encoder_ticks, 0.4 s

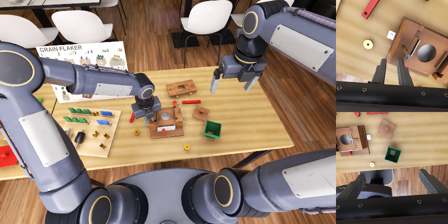R joints 7 0 15 102 -20 81 12, 366 -256 332, 0 0 -100, 0 -100 0, 110. L joints -7 43 26 108 -46 53 -100, 403 39 116, 0 0 -100, 30 -95 0, 22. Torso joints 493. Base. Camera 42 -8 733, 53 -6 -84, -11 -99 0
2131,2051,2222,3205,1819,2975,2181,110,1973,2532,2345,3281,1527,2649,915,22,493,0,0,2048

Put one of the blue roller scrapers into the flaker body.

2131,2050,2222,3206,1819,2975,2181,110,2044,2502,2293,3267,1549,2627,972,22,493,0,0,2048
